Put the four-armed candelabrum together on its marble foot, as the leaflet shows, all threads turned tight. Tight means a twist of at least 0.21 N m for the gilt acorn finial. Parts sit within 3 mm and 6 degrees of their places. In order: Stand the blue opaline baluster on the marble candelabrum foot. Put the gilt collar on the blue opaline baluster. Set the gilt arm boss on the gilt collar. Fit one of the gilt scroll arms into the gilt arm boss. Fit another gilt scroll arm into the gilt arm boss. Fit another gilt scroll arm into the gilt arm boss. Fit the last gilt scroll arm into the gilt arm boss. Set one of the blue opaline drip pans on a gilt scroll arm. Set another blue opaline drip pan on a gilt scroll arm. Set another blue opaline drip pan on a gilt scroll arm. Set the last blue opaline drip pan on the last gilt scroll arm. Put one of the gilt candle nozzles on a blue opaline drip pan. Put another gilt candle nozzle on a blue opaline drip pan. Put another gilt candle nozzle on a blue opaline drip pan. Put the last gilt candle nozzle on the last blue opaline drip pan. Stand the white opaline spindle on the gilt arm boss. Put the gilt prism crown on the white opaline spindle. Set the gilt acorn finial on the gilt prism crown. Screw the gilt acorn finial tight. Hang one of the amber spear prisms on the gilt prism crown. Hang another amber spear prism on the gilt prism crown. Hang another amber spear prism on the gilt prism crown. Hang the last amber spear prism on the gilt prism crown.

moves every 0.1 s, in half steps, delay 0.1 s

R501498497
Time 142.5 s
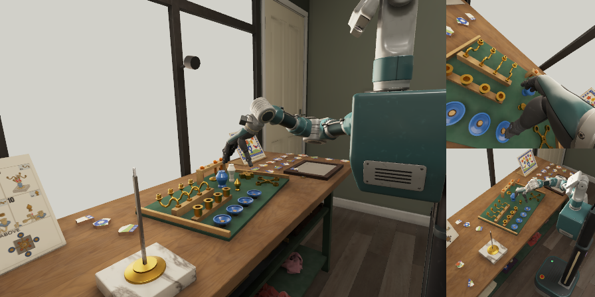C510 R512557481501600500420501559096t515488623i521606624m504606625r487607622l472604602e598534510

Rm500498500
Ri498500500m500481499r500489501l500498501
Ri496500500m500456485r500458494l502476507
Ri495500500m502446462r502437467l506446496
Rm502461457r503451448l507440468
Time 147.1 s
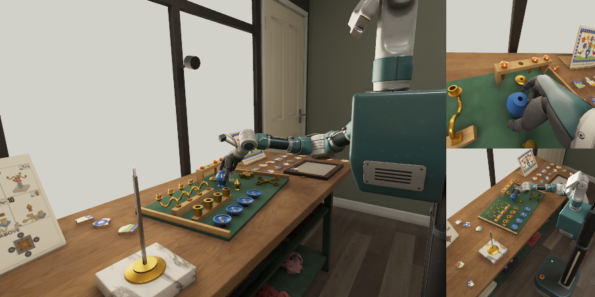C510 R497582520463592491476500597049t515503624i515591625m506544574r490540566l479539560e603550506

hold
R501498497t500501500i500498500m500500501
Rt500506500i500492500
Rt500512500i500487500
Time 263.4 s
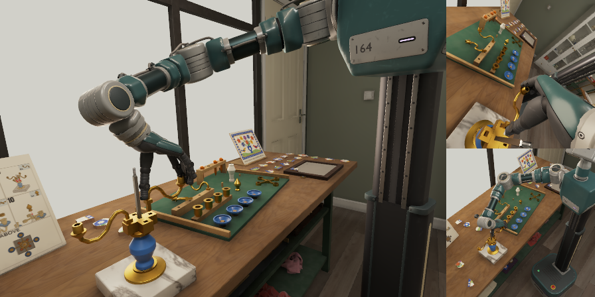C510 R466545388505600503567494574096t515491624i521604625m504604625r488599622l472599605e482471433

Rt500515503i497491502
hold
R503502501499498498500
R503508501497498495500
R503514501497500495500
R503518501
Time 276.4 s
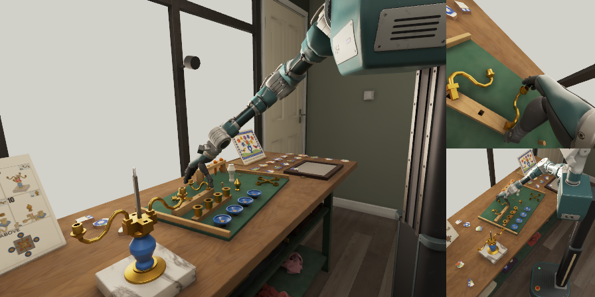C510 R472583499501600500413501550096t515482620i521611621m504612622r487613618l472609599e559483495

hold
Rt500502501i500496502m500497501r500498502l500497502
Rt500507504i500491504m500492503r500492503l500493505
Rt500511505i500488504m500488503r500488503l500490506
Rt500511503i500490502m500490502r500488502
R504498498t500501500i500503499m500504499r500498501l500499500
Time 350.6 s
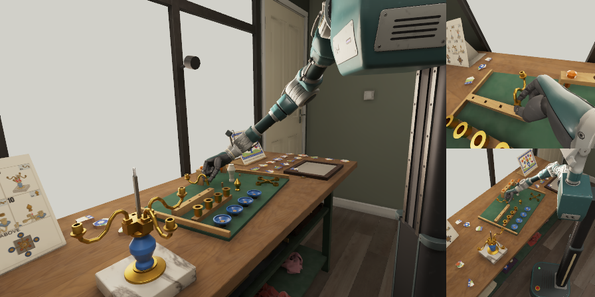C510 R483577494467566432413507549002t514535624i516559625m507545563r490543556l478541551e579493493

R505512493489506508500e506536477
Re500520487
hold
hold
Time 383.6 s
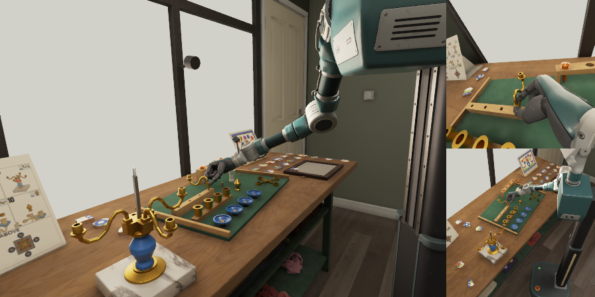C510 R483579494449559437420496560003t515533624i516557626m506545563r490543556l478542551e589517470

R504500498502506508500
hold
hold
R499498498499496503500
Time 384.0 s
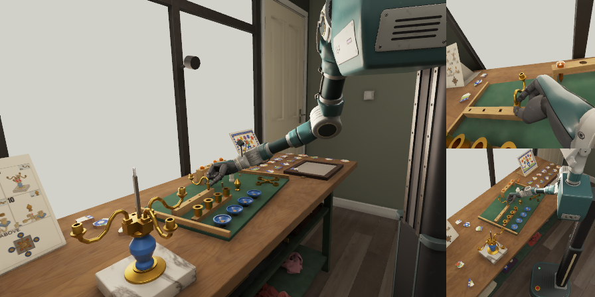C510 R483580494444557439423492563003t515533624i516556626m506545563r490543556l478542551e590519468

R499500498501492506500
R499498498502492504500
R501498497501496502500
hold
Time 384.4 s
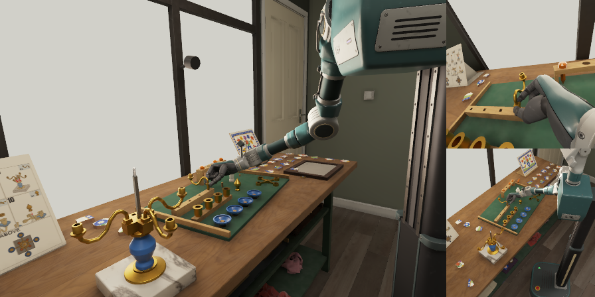C510 R483580494446556437420490560003t515533624i516556626m506545563r490543556l478542551e587520468

hold
R503496496
R504496495
Rt500515495i503483493
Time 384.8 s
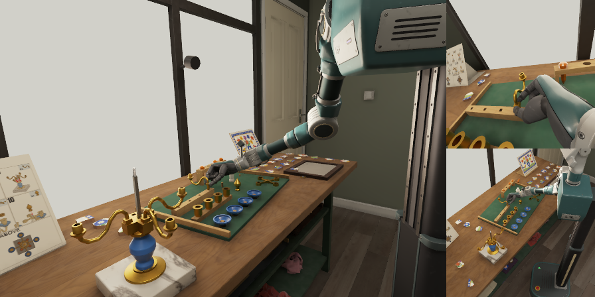C510 R483580493446555437420490560003t515533624i516556626m506545563r490543556l478542551e588520467

hold
hold
R502498499501500497500
hold
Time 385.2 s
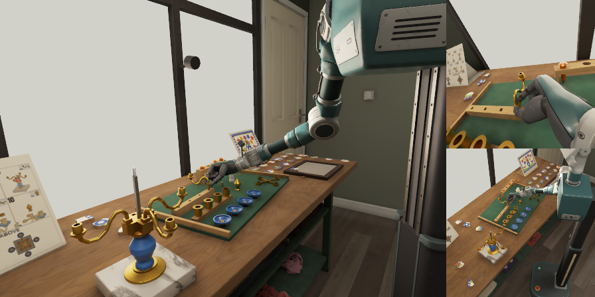C510 R483580493446556437420490560003t514533624i516556626m506545563r490543556l478542551e588519468

hold
hold
R499500498499502498500
R499504498497504499500
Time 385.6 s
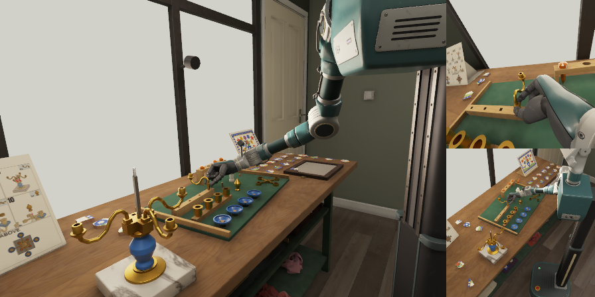C510 R483580494446556437420491560003t514533624i516556626m506545563r490543556l478542551e588519468

R499506498497504499500
R501506497497502499500
hold
hold
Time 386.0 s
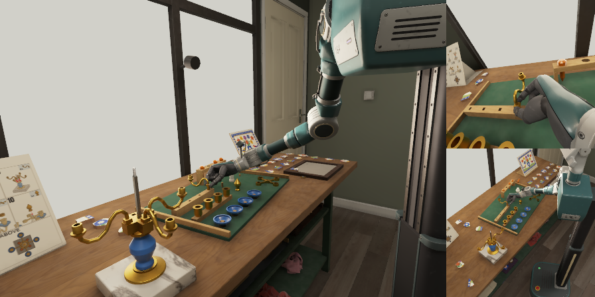C510 R483581494446556437422493562003t514533624i516556626m506545563r490543556l478542551e587520467

hold
R501500497
R504504498
R504504498
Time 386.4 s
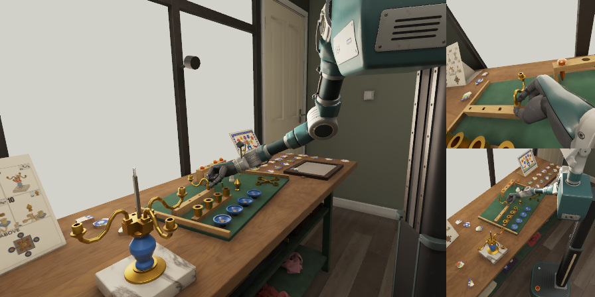C510 R483582494446556437422493562003t514533624i516556626m506545563r490543556l478542551e587520467

R501504497
R501502497
hold
hold
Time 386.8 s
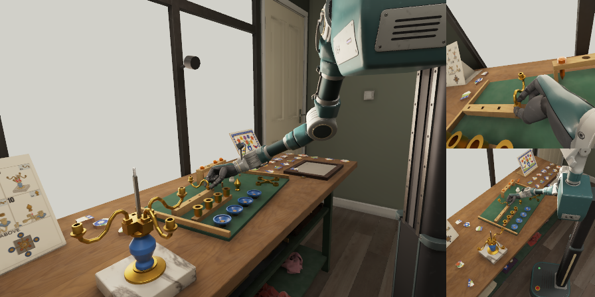C510 R483583494446556437422493562003t514533624i516556626m506545563r490543556l478542551e586520467

R503502496501500502500
R503506496
hold
hold
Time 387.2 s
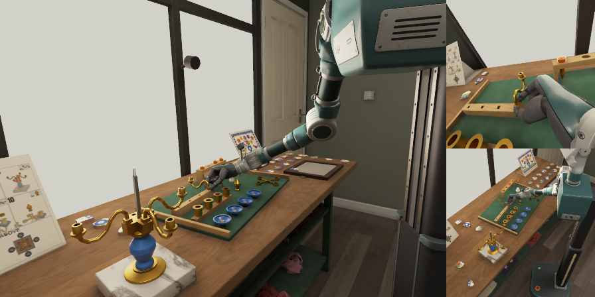C510 R483584493445555437422492562003t514533624i516556626m506545563r490543556l478542551e585521466

hold
Rt500508498i502491497
Rt501500500i500499500
Rt500499500i500501500
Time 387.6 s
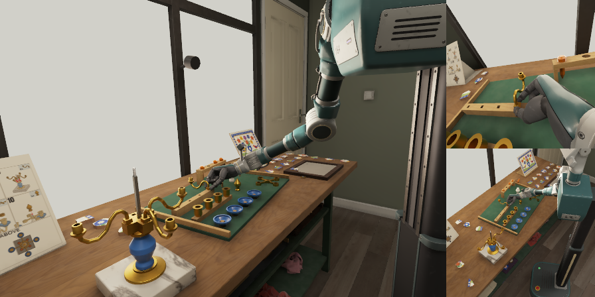C510 R483584493445555437422492562003t514532624i516557626m506545563r490543556l478542551e585521466

Rt500498500i500501500
Rt500498500i500501499
Rt500497500i500502499
R503500496t500494500i499510499m500500502r500498503l501498502
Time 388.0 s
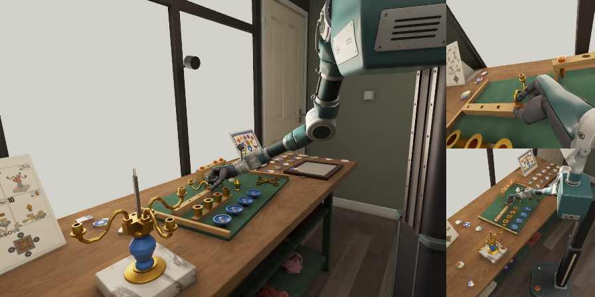C510 R483584493445555437422492562007t514530624i516559626m506545563r490543556l478542551e585521466

Rt501496500i499509500m500499507r500499503l500499503
Rt501498500i499505500m500500505r500498506l501498505
Rm500500502r500499505l500499503
Rm500500502r500500504
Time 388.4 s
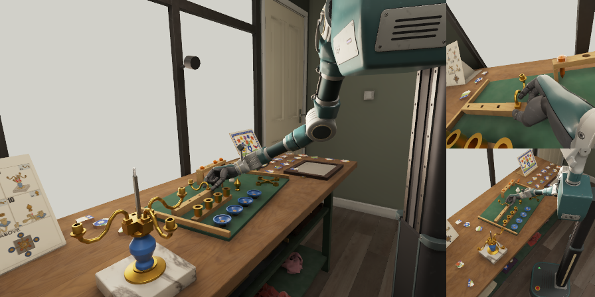C510 R483584493445555437422492562015t515526624i515568625m507544569r490541561l478540556e585521466

Rr500500502l500500502
Rr500500502
Rm500500502
Rm500500502r500500502l501500501
R508488507m500500502r500499501l501500501
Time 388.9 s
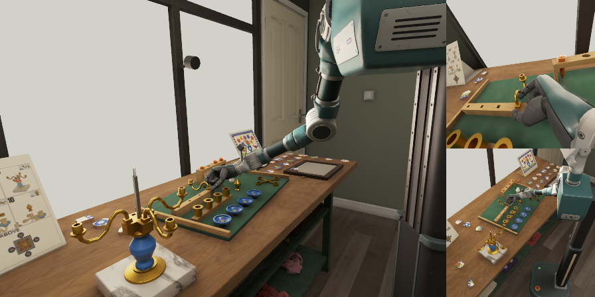C510 R483584493445555437422492562015t515526624i515568625m507543571r490541565l478540558e585521466

R521470523m500500502
R526462527504500498500m499500502l500499501
R518470518510498493500
R508482507510498493500m500500501l500500501
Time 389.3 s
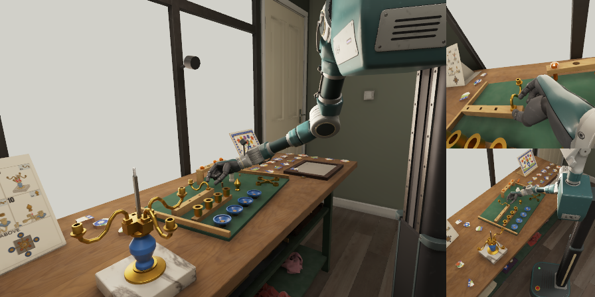C510 R487578498447559439421492561015t515526624i515568625m506543573r490540566l478539559e591517470

R503492501504500495500
hold
hold
hold
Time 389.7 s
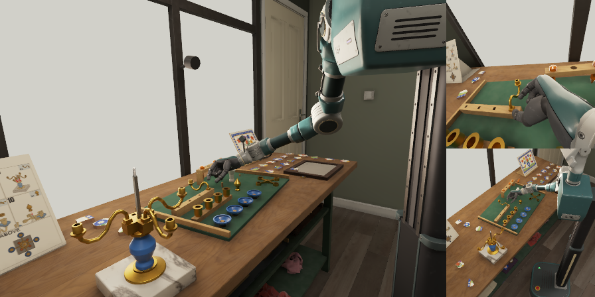C510 R487578499448561440421493561015t515526624i515568625m507543574r490540566l478539560e592516472

Rt500493501i500510500m499501505r500500501
Rt499473501i500526498m498513524r500500512l501499504
Rt499455494i503547490m497546540r497523541l499506529
Rt501450482i502546485m497576528r496567544l494540544
Rt500465481i506533484m500572506r497585521l488577524
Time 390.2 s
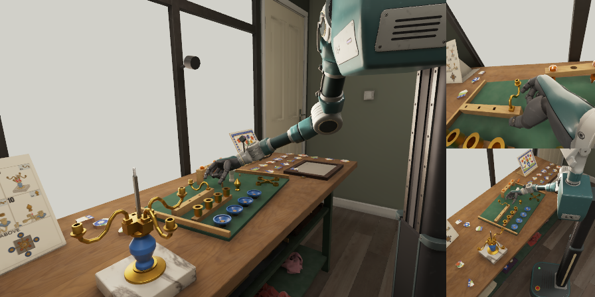C510 R487578499448561440421493561084t514490623i516606620m504572611r488550598l479540581e592516472

Rt498483487i504516490r501561498l491575493
Rt500494494l498540482
Rr501510494l502512489
R500496500502500499500t502502502i500498502m500497502r500500501l503499502
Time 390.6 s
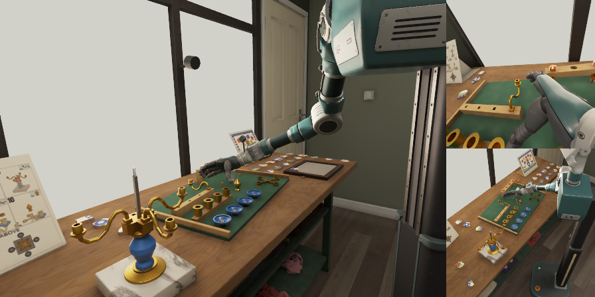C510 R487578499448561440421493561096t514464606i521629607m504630608r488626608l469620589e592516472

R497484504508498494500t501508507i500492507m500491507r500493507l503493507
R495470507514498488500t500512510i500488510m500488510r500489509l502492508
R491470514520498483500t500511508i501487509m500489509r500488509l501492507e507444557
R487474518526496480500t500508505i501491506m500490507r500495504
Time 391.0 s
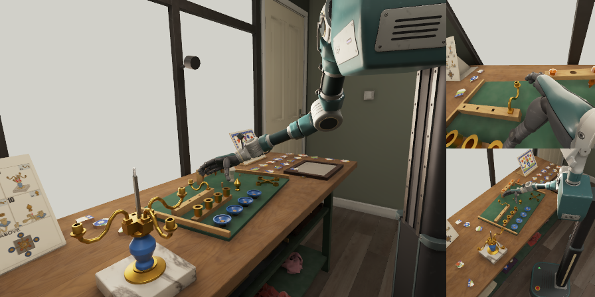C510 R487575500453568444420494560096t515473615i521620616m504620617r488619614l472614595e594509479

R482478521527496479500t500505503i500495504m500495504r500495503
R478482518527496479500t500504502i500497502m500497502
R474484516527496479500t500503502i500497501m500498501
R473484509527496479500t500511503i500490504m500494502
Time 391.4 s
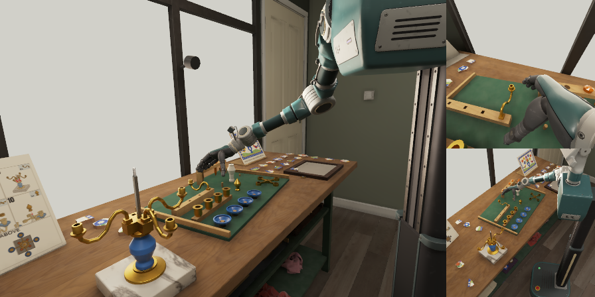C510 R483572506467584458417496556096t515481619i521612621m504613622r488613618l472610598e587493493

R472488499527496479500t500498499i500500501m500499500
R471492488526496480500t500498499i500502499
R473496478527496479500
R476498472529496478500e468522487
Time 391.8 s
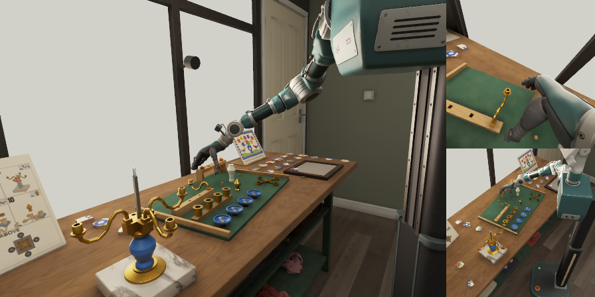C510 R477570507482595474415498552096t515482620i521610622m504611622r488612618l472610599e580490495

R480500466530496480500
R481504465529496482500
R485508467524498485500
R490512472517498489500
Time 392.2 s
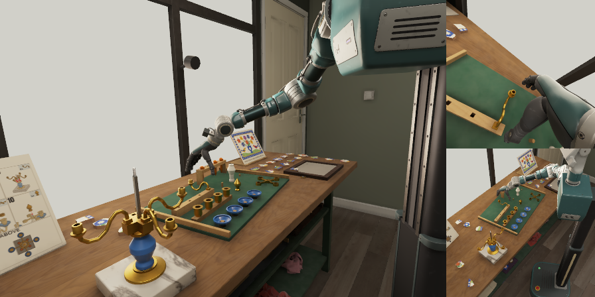C510 R473571501497600495413500550096t515482620i521611621m504611622r488612618l472610599e573495491

R496512480
R500504491504498498500
hold
hold
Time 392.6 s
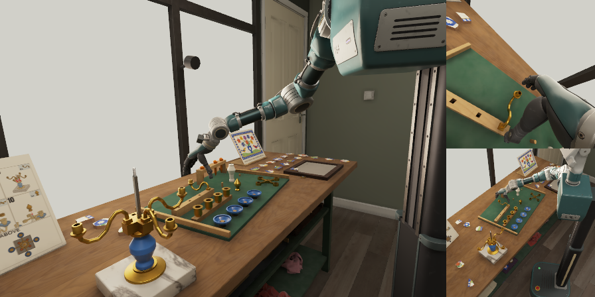C510 R472573498501600501413501549096t515482620i521611621m504611622r488612618l472610599e571497490

R503518496
R503538496
R503546496
R501538497500502500500
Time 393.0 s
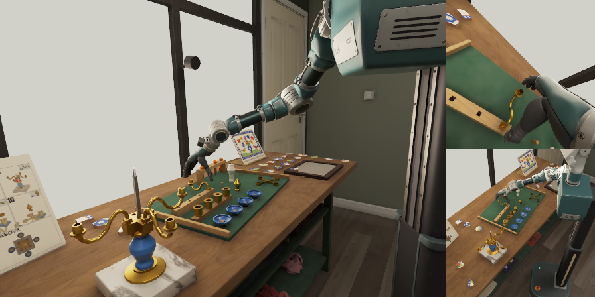C510 R472578498501600500413501549096t515482620i521611621m504611622r488612618l472610599e570500487

R503522496
hold
hold
hold
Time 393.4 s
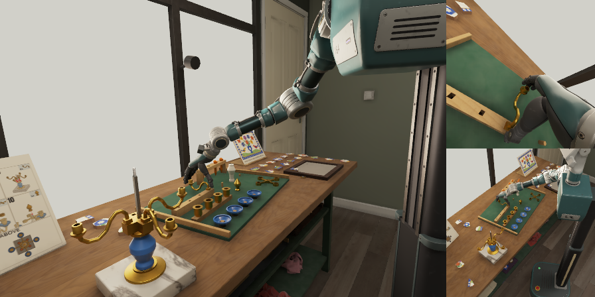C510 R472582498501600500413501550096t515482620i521611621m504611622r488612618l472610599e570502486

Rt500502501i500499501m500498501r500498502l500494504
Rt500507504i500493504m500492503r500492503l500492505
Rt500511505i500489505m500489503r500487503
Rt500511503i500488503m500490502r500489501
Rt500501500i500499500m500503499r500499500
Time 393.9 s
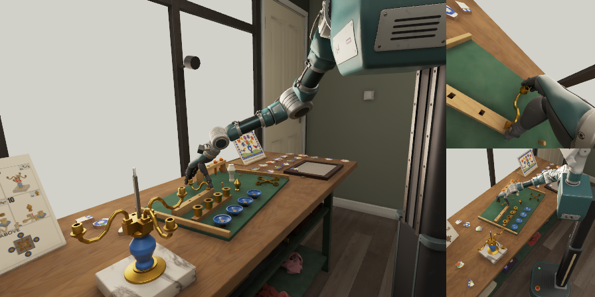C510 R472582498501600500413501550096t515489623i522605624m504604625r488602622l472602603e570502486

Rt500506501i499500500m500503499
Rt500512503i499497501m500499500
Rt500514503i499493502m500498501
Rt500515503i499489503m500493502r500499500l500499501
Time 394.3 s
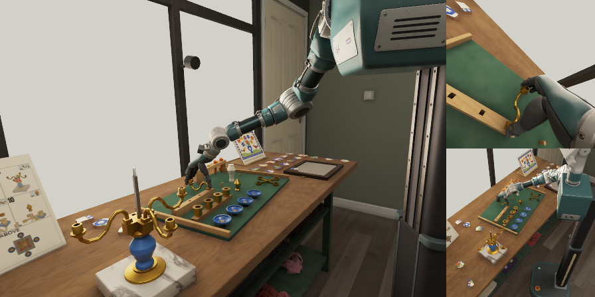C510 R472582498501600500413501550096t515491624i521605624m504606624r488603621l472602603e570502486

Rt500515503r500496500l500497502
Rt500518503i499488503m501491501r500494500l500495503
hold
hold
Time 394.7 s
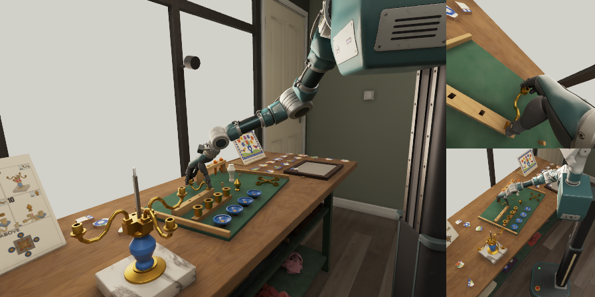C510 R472582498501600500413501550096t515491624i522603625m503604625r488597621l472597606e570502486

R505498497505498504500
R507494496507498510500
R507492496506498508500
R503494496
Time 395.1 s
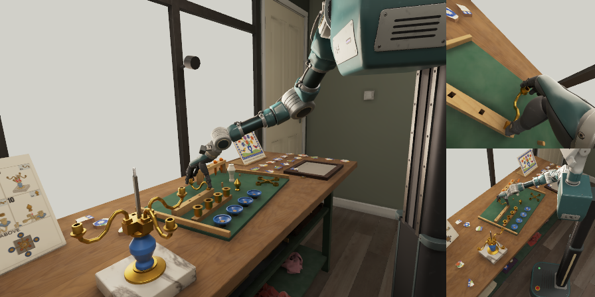C510 R472581498497600504413496548096t515491624i522603625m503604625r488597621l472597606e572502486

R501494497
R501490497
R502488499
R504488498
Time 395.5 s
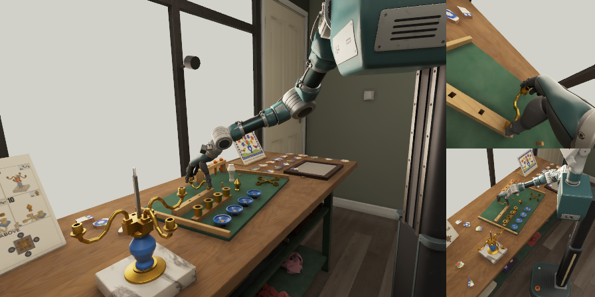C510 R472580498497600504413495548096t515491624i522603625m503604625r488597621l472597606e573502486

hold
R501496497
hold
hold
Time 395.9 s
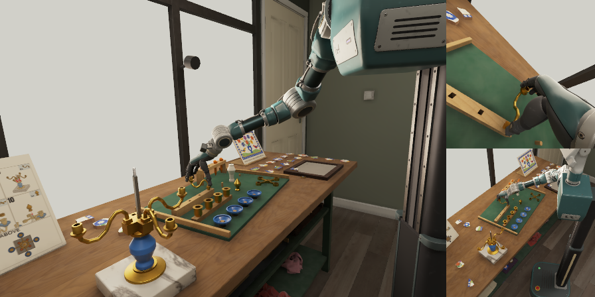C510 R472579498497600504413495548096t515491624i522603625m503604625r488597621l472597606e573501487

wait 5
Rt498518503m502493500
hold
hold
hold
hold
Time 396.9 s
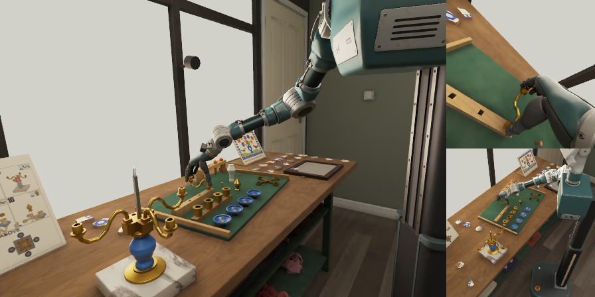C510 R472579498497600504413495548096t514491624i522603625m504605625r488597621l472597606e573501487

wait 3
R504492498
R504488498t500518503i498489502
R502486499
R501486497
R501488497
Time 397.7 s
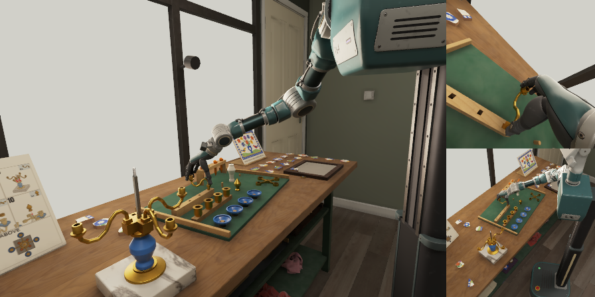C510 R472578498497600504413495548096t515491624i522603625m504605625r488597621l472597606e573500488

hold
hold
hold
R502476495
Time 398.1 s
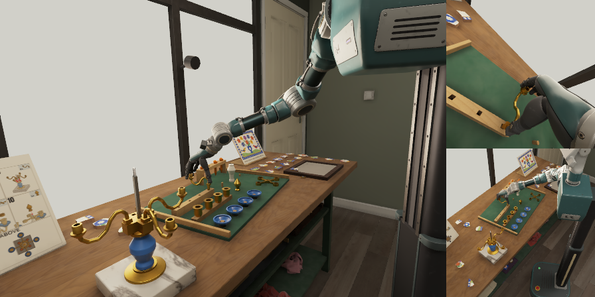C510 R472577498497600504413495548096t515491624i522603625m504605625r488597621l472597606e573500488

R500452491
R492436468500502500500e498478514
R485434438e488490507
R478444415502504499500e477510491
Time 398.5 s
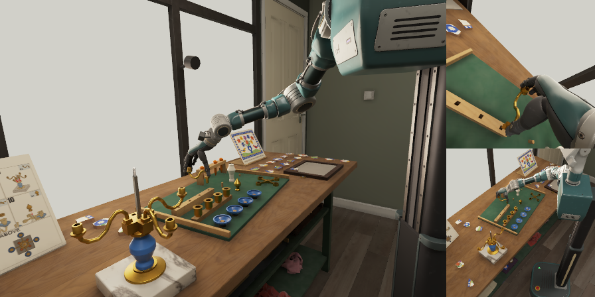C510 R471565492497600504413495549096t514491624i522603625m504605625r488597621l472597606e573497490

R474456403502506499500
R472464399499506498500
R474470399499506498500
R473472397500506500500t501518503i497490502
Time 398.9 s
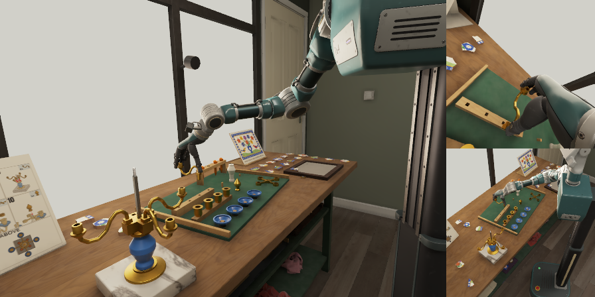C510 R464557471498600504415496553096t514491624i522603625m504605625r488597621l472597606e565504484

R472474395500506500500
R471476398502506499500e439528448
R472478395502506499500e437524445
R472478395500506500500e438522438
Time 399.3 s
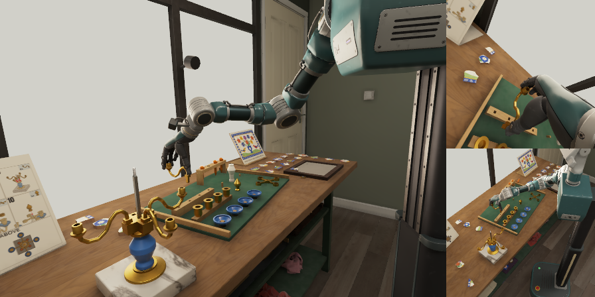C510 R457552449498600505418496557096t515491624i521603625m504605625r488597621l472597606e552511472

R473478397499506498500e438518433
R473478397499506498500e438514429
R472480395500506500500e438510424
R472482395500506500500e440504421
